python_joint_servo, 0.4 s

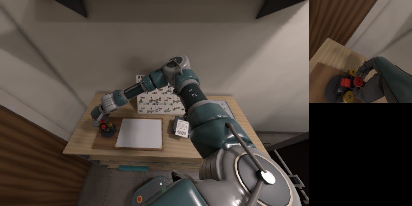R joints 89 24 -114 97 51 -34 53, 555 79 152, 5 4 -100, 71 70 7, 30, tips 15 25 124, 24 69 126, 6 70 125, -10 39 63, -21 39 58. Torso joints 784. Base. Head -29 50. Camera 122 -41 701, 56 -31 -77, -49 -87 0
arm.servo_j([1.562, 0.413, -1.993, 1.689, 0.887, -0.598, 0.927])
arm.gripper.move(0.030)
arm.move_thumb(0.015, 0.025, 0.124)
arm.move_index(0.024, 0.069, 0.126)
arm.move_middle(0.006, 0.070, 0.125)
arm.move_ring(-0.010, 0.039, 0.063)
arm.move_little(-0.021, 0.039, 0.058)
torso.move(0.784)
base.move(0.000, 0.000, 0.000)
head.move(-0.507, 0.871)

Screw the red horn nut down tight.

arm.servo_j([1.622, 0.403, -2.066, 1.557, 1.635, -0.381, -0.015])
arm.move_thumb(0.015, 0.024, 0.124)
arm.move_index(0.024, 0.068, 0.126)
arm.move_middle(0.006, 0.069, 0.125)
arm.move_ring(-0.010, 0.040, 0.065)
arm.move_little(-0.021, 0.039, 0.059)
torso.move(0.780)
head.move(-0.506, 0.872)
